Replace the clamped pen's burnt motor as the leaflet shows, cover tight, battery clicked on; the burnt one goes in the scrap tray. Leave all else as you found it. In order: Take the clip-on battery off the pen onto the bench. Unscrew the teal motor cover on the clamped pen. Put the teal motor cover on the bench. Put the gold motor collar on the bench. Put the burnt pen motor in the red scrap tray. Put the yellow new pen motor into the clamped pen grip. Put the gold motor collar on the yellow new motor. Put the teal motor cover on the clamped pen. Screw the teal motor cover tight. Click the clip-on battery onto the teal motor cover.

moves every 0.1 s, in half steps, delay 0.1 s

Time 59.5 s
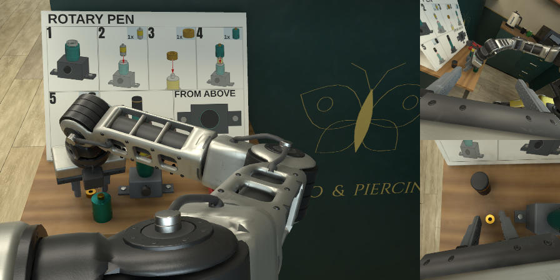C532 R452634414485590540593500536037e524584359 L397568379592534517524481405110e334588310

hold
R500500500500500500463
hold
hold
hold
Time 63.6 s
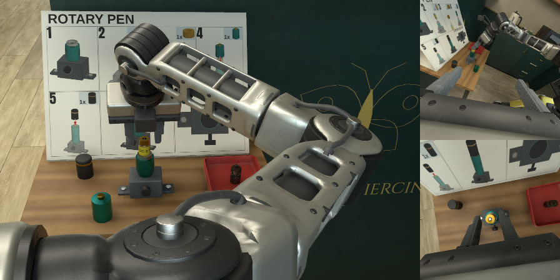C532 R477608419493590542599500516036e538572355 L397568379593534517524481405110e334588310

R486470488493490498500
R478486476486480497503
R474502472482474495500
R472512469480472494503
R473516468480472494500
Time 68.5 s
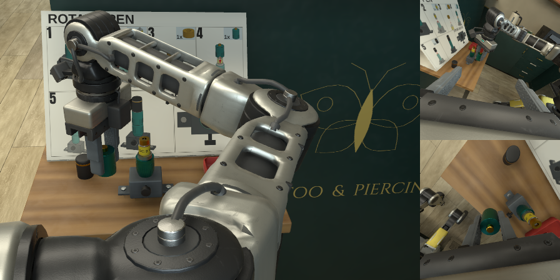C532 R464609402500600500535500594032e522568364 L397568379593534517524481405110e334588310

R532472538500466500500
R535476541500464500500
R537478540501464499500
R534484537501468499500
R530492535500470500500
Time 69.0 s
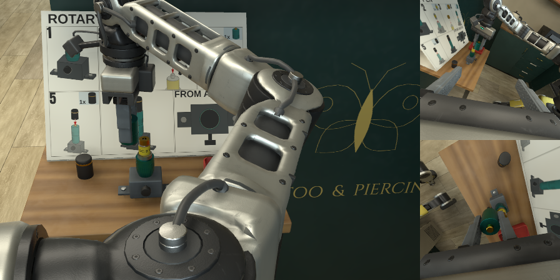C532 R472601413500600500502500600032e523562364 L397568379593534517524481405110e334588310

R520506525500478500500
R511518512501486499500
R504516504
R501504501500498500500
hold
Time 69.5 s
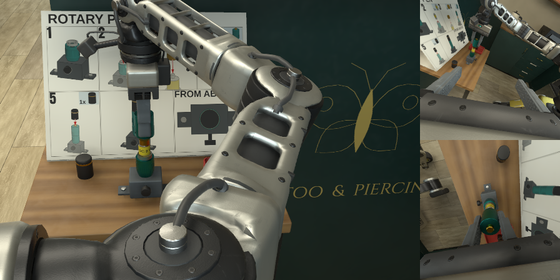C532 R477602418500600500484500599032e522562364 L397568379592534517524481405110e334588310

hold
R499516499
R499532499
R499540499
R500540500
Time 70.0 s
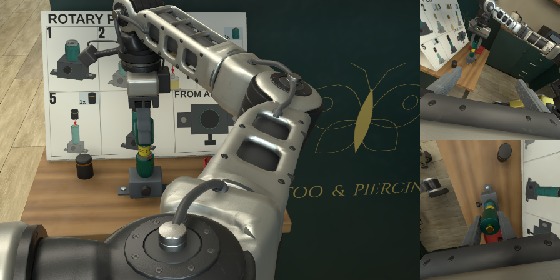C532 R477607418500600500484500599032e523563364 L397568379592534517524481405110e334588310

R500532500
R500522500
R500512500
hold
hold
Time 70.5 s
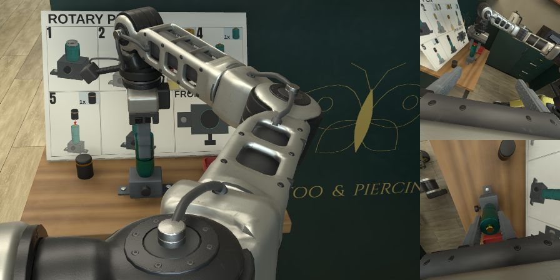C532 R477613418500600500484500599032e523567364 L397568379593534517524481405110e334588310

R501502499500546500500
R500502500500592500500
R500502500500608500500
R501502499500610500500
R501502499500608500500
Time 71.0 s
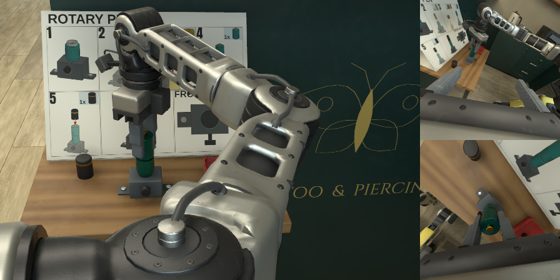C532 R477613418500600500548500588032e523567364 L397568379593534517524481405110e334588310

R501502499500608500500
R501502499500610500500
R501502499500610500500
R500502497500608500500
R500502497500608500500
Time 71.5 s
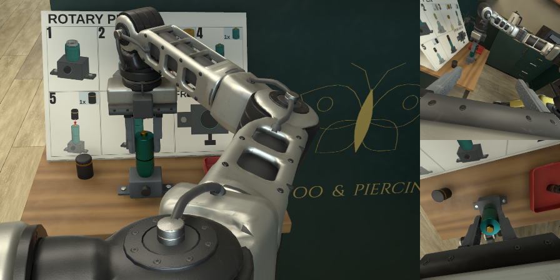C532 R477613418500600500600500503032e522569364 L397568379593534517524481405110e334588310

R499502499500608500500
R499502499500610500500
R499502499500610500500
R499502499500608500500
R499502499500608500500
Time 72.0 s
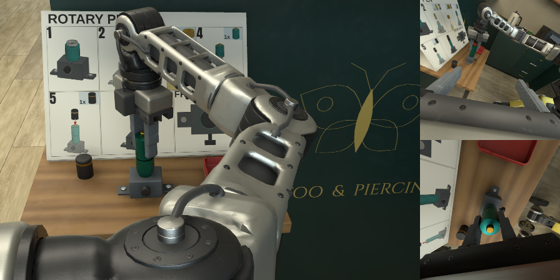C532 R477613418500600500553500415032e522571363 L397568379593534517524481405110e334588310

R499500499500608500500
R499500499500608500500
R499502499500602500511
R499500499500564500500
hold
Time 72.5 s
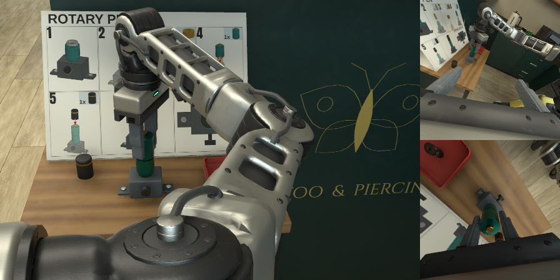C532 R477613418500600500460500408043e521573363 L397568379593534517524481405110e334588310

hold
R501500501500492500500
R501500501500456500500
R500500500500416500500
R500500500500400500500
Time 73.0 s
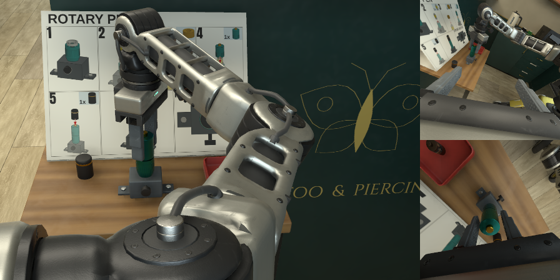C532 R477613418500600500479500402043e521573363 L397568379593534517524481405110e334588310

R500500500500396500500
R500500500500396500500
R500500500500396500500
R500500500500396500500
R500500500500396500500
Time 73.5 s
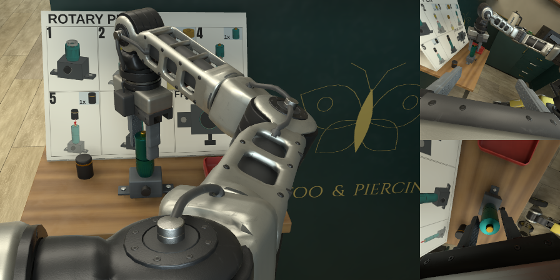C532 R477613418500600500570500429043e522571363 L397568379593534517524481405110e334588310

R500500500500396500500
R500500500500396500500
R500500500500396500500
R500500500500396500500
R500500500500396500500
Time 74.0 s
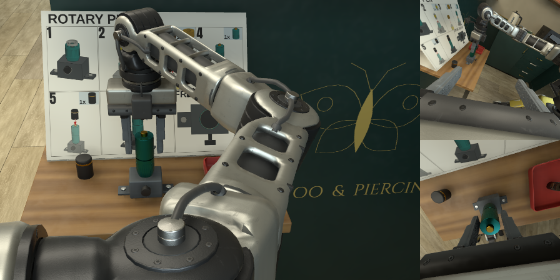C532 R477613418500600500598500520043e523569364 L397568379593534517524481405110e334588310

R500500500500396500500
R500500500500396500500
R500500500500396500500
R500500500500396500500
R500500500500396500500
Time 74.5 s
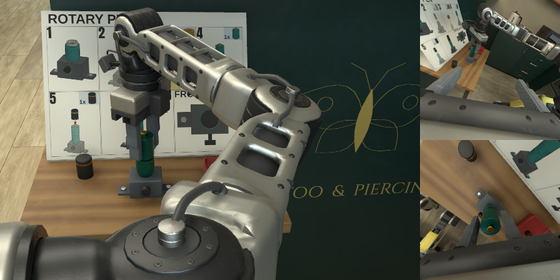C532 R477613418500600500536500593043e523567364 L397568379593534517524481405110e334588310

R500500500500396500500
R500500500500396500500
R500500500500396500500
R501500501500396500500
R501500501500396500500
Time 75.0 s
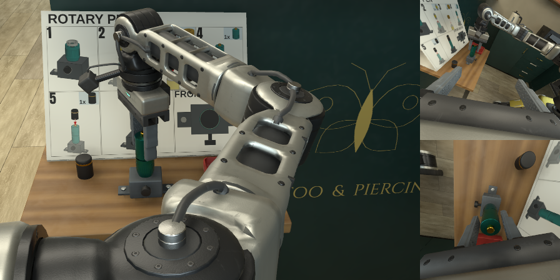C532 R477613418500600500441500581043e524566364 L397568379593534517524481405110e334588310

R500500500500396500500
R499500499500396500500
R500500500499396499500
R500500500499396499500
R500500500500402500500
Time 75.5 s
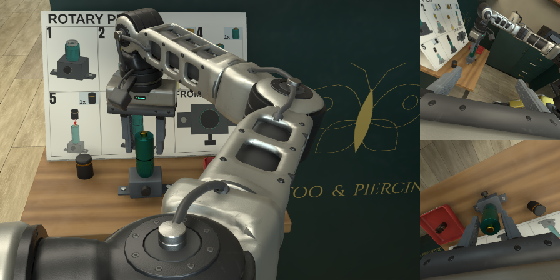C532 R477613418500600500400500495043e524565364 L397568379593534517524481405110e334588310

R500500500500440500500
R500498500500480500500
hold
R500500500500500500460
R500500500500500500460
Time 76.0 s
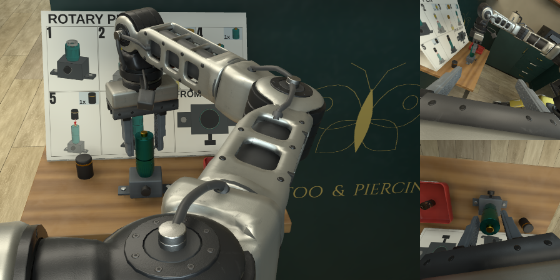C532 R477613418500600500409500459043e524564364 L397568379593534517524481405110e334588310

R500500500500500500462
hold
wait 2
R500500500500544500500
R500500500500590500500
R500500500500604500500
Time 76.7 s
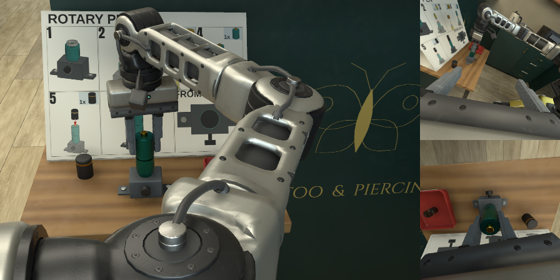C532 R477613418500600500402500481032e524564364 L397568379593534517524481405110e334588310

R500500500500604500500
R500500500500604500500
R500500500500604500500
R500500500500604500500
R500500500500604500500
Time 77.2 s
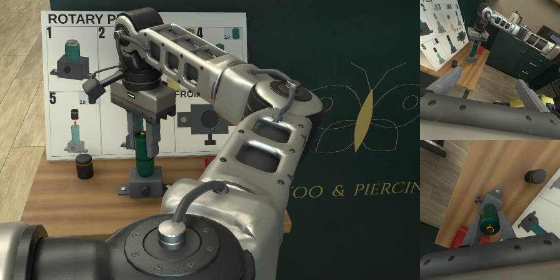C532 R477613418500600500431500572032e523566364 L397568379593534517524481405110e334588310

R500500500500604500500
R500500500500604500500
R501500499500604500500
R501500499500604500500
R501500499500604500500
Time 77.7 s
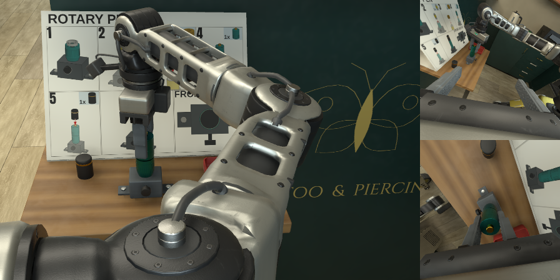C532 R477613418500600500523500597032e523567364 L397568379593534517524481405110e334588310

R501500499500604500500
R501500499500604500500
R501500499500604500500
R500500497500606500500
R500500497500606500500
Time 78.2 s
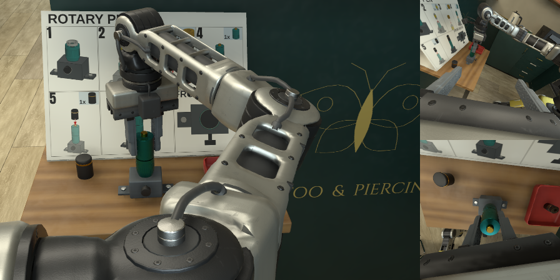C532 R477613418500600500594500534032e523568364 L397568379593534517524481405110e334588310

R500500497500604500500
R500500497500604500500
R499500499500604500500
R499500499500604500500
R499500499500604500500
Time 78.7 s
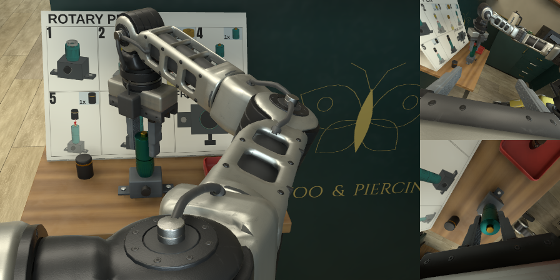C532 R477613418500600500579500439032e522570364 L397568379593534517524481405110e334588310

R499500499500604500500
R499500499500604500500
R499500499500604500500
R499498499500604500500
R499498499500596500511
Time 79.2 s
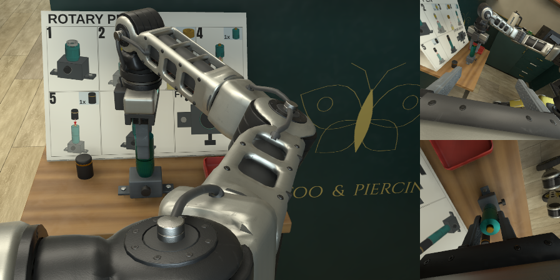C532 R477613418500600500491500400032e522572363 L397568379592534517524481405110e334588310

R499498499500560500500
hold
hold
R501502501500492500500
R501502501500456500500
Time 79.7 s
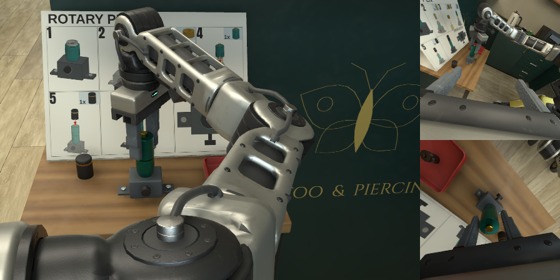C532 R477613418500600500457500410043e521572363 L397568379592534517524481405110e334588310

R500500500500416500500
R500498500500400500500
R500500500500396500500
R500500500500396500500
R500500500500396500500
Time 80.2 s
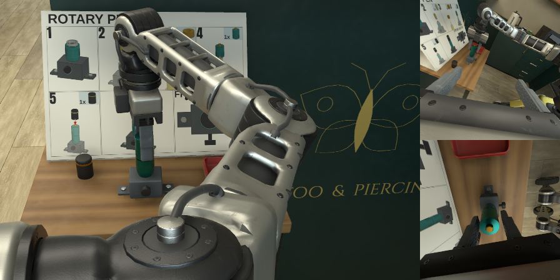C532 R477613418500600500537500407043e522571363 L397568379593534517524481405110e334588310

R500500500500396500500
R500500500500396500500
R500500500500396500500
R500500500500396500500
R500498500501396501500
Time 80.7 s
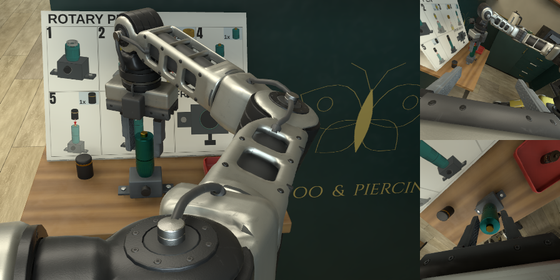C532 R477613418500600500598500481043e522569364 L397568379593534517524481405110e334588310

R500500500500396500500
R500500500500396500500
R500500500500396500500
R501500501500396500500
R500500500500396500500
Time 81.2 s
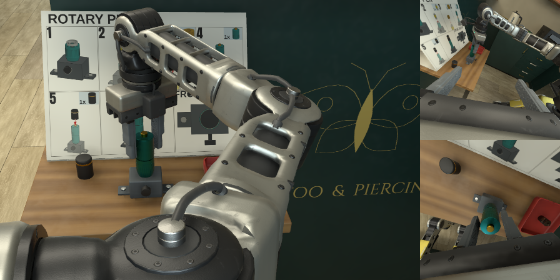C532 R477613418500600500570500572043e523567364 L397568379593534517524481405110e334588310

R500500500500396500500
R500500500500396500500
R500500500500396500500
R500500500500396500500
R500500500500396500500
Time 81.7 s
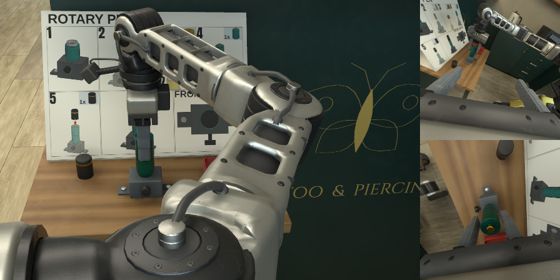C532 R477613418500600500477500597043e523566364 L397568379593534517524481405110e334588310

R500500500500396500500
R500500500500396500500
R500500500500396500500
R500500500500396500500
R500500500500396500500
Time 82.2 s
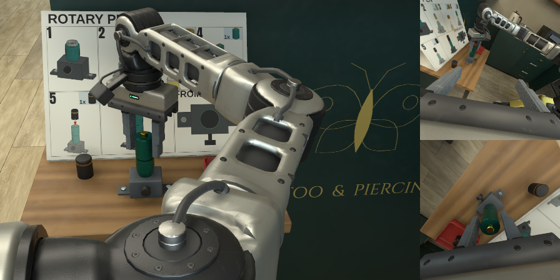C532 R477613418500600500406500534043e524565364 L397568379593534517524481405110e334588310

R500500500500396500500
R500500500500402500500
R500500500500440500500
R500500500500480500500
hold
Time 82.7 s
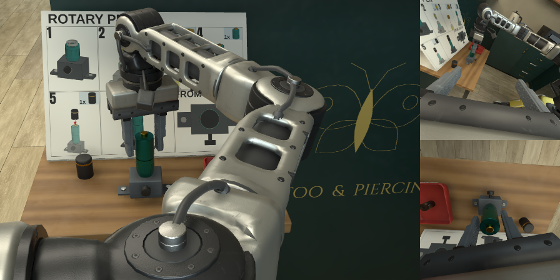C532 R477613418500600500409500459043e524564364 L397568379593534517524481405110e334588310

R500498500500500500460
R500498500500500500460
R500500500500500500465
hold
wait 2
R500500500500544500500
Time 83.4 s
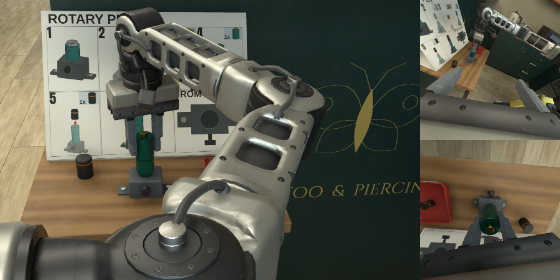C532 R477613418500600500409500459032e524564364 L397568379593534517524481405110e334588310

R500500500500590500500
R500500500500604500500
R500500500500604500500
R500500500500604500500
R500500500500604500500
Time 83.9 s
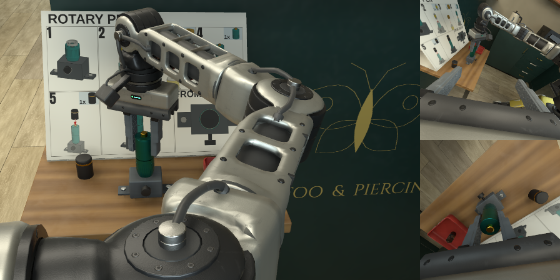C532 R477613418500600500408500540032e524565364 L397568379593534517524481405110e334588310

R500500500500604500500
R500500500500604500500
R500500500500604500500
R501500499500604500500
R501500499499604501500
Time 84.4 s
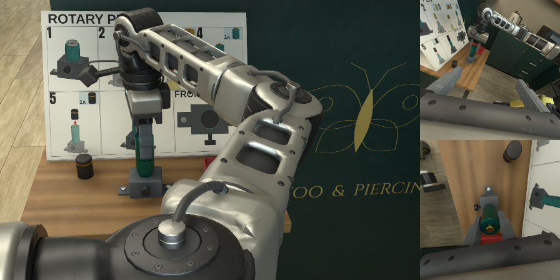C532 R477613418500600500483500599032e523566364 L397568379593534517524481405110e334588310

R501500499499604501500
R501500499500604500500
R501500499500604500500
R501500499500604500500
R501500499500606500500
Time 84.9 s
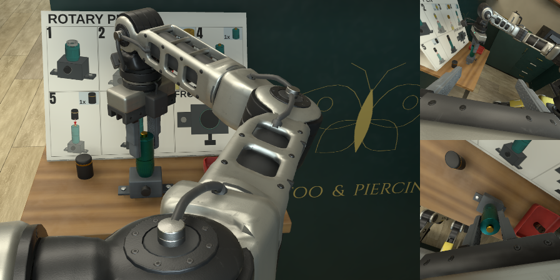C532 R477613418500600500573500568032e523567364 L397568379593534517524481405110e334588310

R500500497500606500500
R500498497500604500500
R500498497500604500500
R500498497500604500500
R500498497500604500500
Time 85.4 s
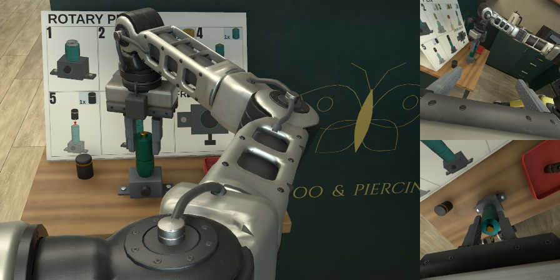C532 R477613418500600500597500474032e523569364 L397568379593534517524481405110e334588310

R499498499500604500500
R499498499500604500500
R499498499500604500500
R499498499500604500500
R499498499501604501500
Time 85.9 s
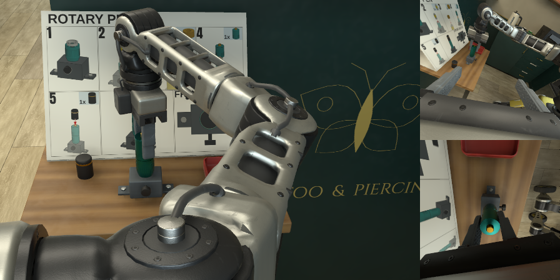C532 R477613418500600500531500405032e522570363 L397568379592534517524481405110e334588310

R499498499500604500500
R499498499500596500511
R499498499500560500500
hold
hold
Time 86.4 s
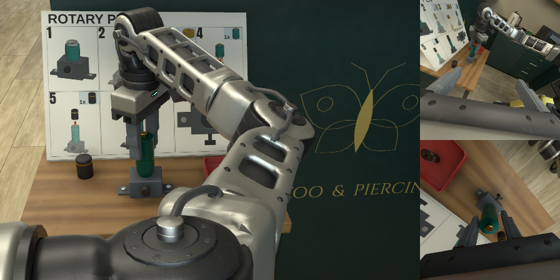C532 R477613418500600500457500410043e521572363 L397568379593534517524481405110e334588310

R501502501500492500500
R500500500500456500500
R500500500500416500500
R500500500500400500500
R500500500500396500500
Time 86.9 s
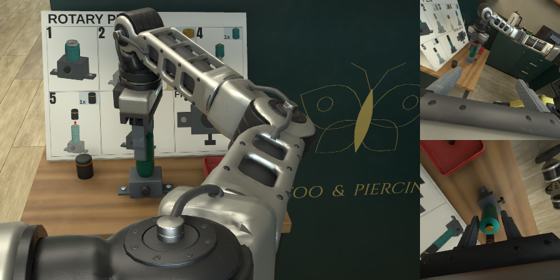C532 R477613418500600500498500400043e522571363 L397568379593534517524481405110e334588310

R500498500500396500500
R501500501500396500500
R500500500500396500500
R500500500500396500500
R500500500500396500500
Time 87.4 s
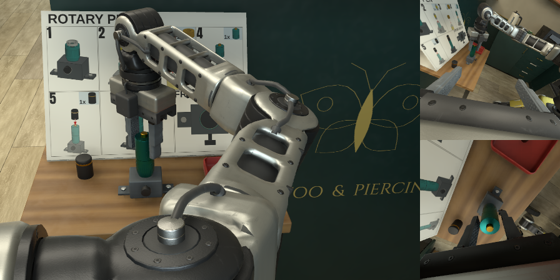C532 R477613418500600500583500444043e522569364 L397568379593534517524481405110e334588310

R500500500500396500500
R500500500500396500500
R500500500500396500500
R500500500500396500500
R500500500500396500500
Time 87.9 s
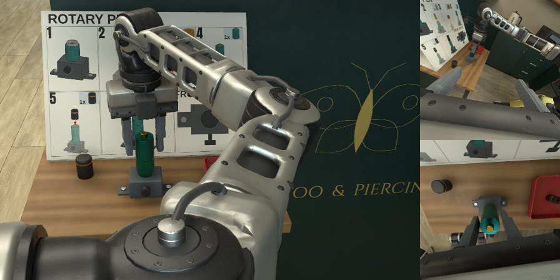C532 R477613418500600500592500539043e523568364 L397568379593534517524481405110e334588310

R500500500500396500500
R500500500500396500500
R500500500500396500500
R500500500500396500500
R500500500500396500500
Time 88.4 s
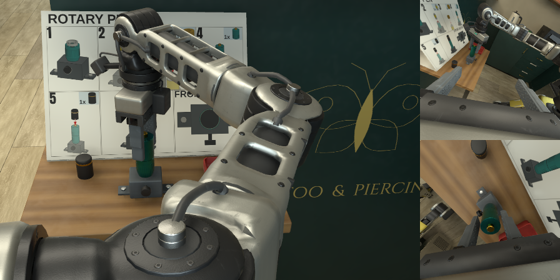C532 R477613418500600500517500599043e523566364 L397568379593534517524481405110e334588310

R500500500500396500500
R500500500500396500500
R500500500500396500500
R500498500500396500500
R500498500499396499500
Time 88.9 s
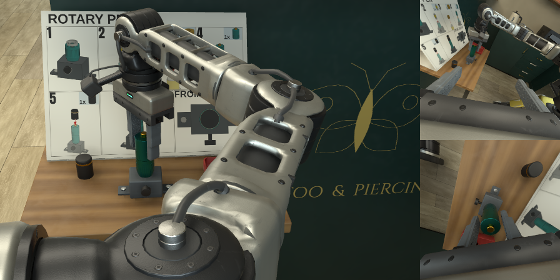C532 R477613418500600500426500568043e524565364 L397568379593534517524481405110e334588310

R500500500499396499500
R500502500500396500500
R500500500500396500500
R500500500500402500500
R500500500500440500500
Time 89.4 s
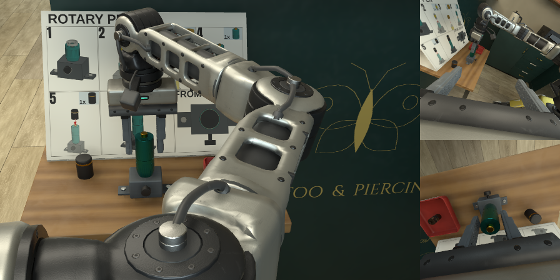C532 R477613418500600500403500476043e524564364 L397568379592534517524481405110e334588310

R500500500500480500500
hold
R500500500500500500460
R500500500500500500460
R500500500500500500465
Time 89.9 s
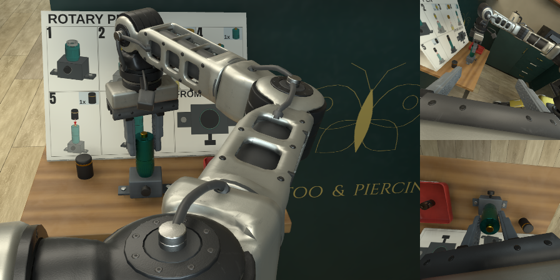C532 R477613418500600500409500459032e524564364 L397568379593534517524481405110e334588310

hold
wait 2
R500500500500544500500
R500500500500588500500
R500500500500600500500
R500500500500602500500
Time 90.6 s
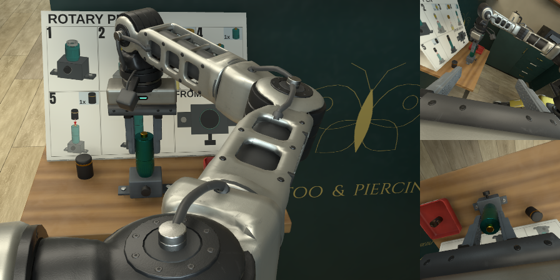C532 R477613418500600500400500500032e524564364 L397568379593534517524481405110e334588310

R500500500500602500500
R500500500500602500500
R500500500500602500500
R500500500500602500500
R500500500500602500500
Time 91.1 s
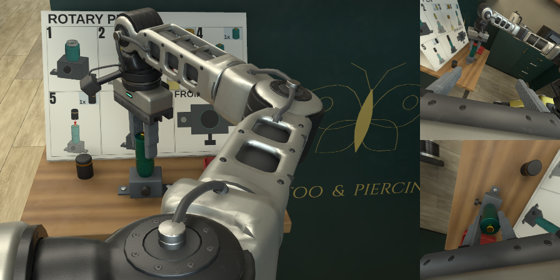C532 R477613418500600500444500583032e523565364 L397568379593534517524481405110e334588310

R500500500500602500500
R501500499500602500500
R501498499500602500500
R501498499500602500500
R501498499500602500500
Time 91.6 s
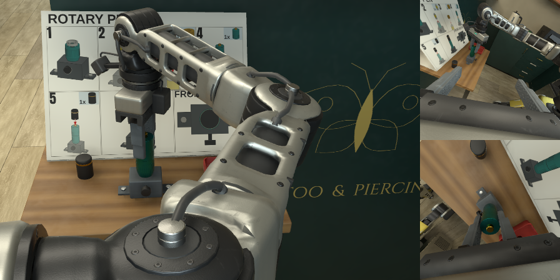C532 R477613418500600500537500593032e523567364 L397568379593534517524481405110e334588310

R501498499500602500500
R501498499500604500500
R501498499500604500500
R500498497500602500500
R500498497500602500500
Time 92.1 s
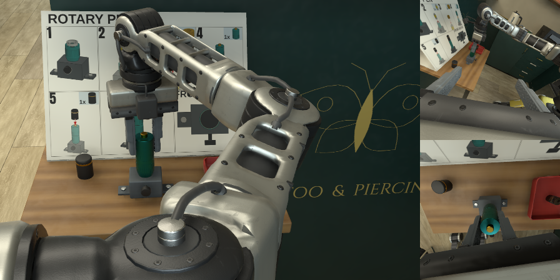C532 R477613418500600500598500521032e523568364 L397568379593534517524481405110e334588310

R500498497500598500500
R500498497500582500500
R500498497500564500500
R499498499500556500500
R499498499500554500500
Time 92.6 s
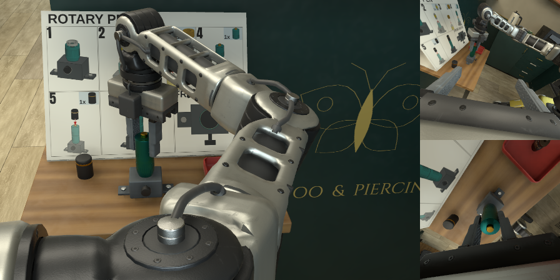C532 R477613418500600500584500446032e523569364 L397568379593534517524481405110e334588310

R499498499500554500500
R499498499500556500500
R500498500500556500500
R500498500500554500500
R499498499500534500500
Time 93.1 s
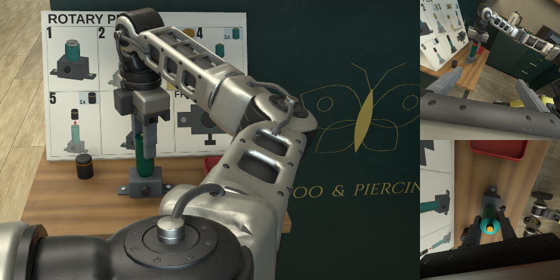C532 R477613418500600500547500412033e522570363 L397568379593534517524481405110e334588310

hold
R500500500500502500500
hold
R501500499500500500520
hold
